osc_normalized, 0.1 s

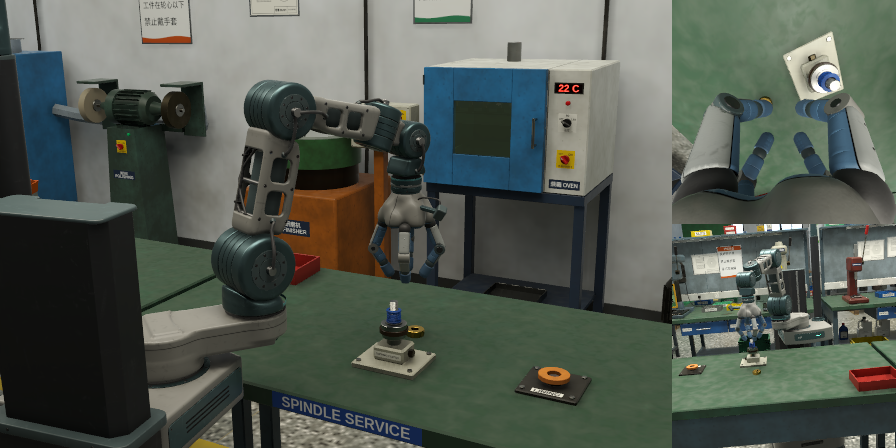R 466 -306 165, 1 0 -100, -23 97 0, 48, tips 0 -34 157, 34 0 158, 0 34 157, -34 0 157. Base. Camera -1013 -762 678, 89 37 -26, 37 -93 -2

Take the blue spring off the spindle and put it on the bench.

[-0.133, -0.005, -0.008, 0.000, 0.000, 0.000, 0.40, 0.000, 0.000, 0.000, 0.000, 0.000, 0.000, 0.000, 0.000, 0.000, 0.000, 0.000, 0.000, 0.000, 0.000, 0.000]
